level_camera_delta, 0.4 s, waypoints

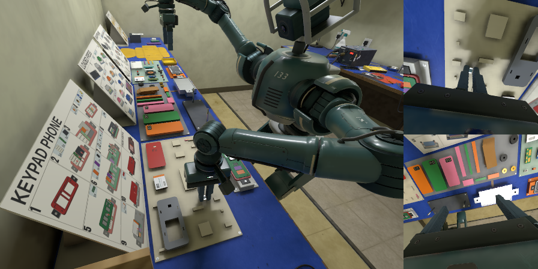R -141 200 945, 0 100 0, -30 0 95, 110. L 33 467 344, 0 100 1, -97 0 -25, 10. Base. Camera 480, 3 59 81, 100 -5 0

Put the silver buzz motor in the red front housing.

L500500500500500500496
